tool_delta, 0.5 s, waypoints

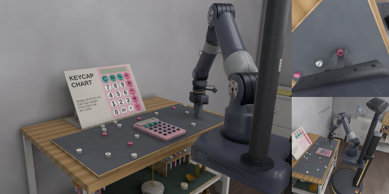R 281 449 1308, 0 100 0, 40 0 -92, 20. Base. Camera 474, 0 26 97, 100 -1 0

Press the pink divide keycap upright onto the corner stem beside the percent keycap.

R487503463500500483480 B500500500
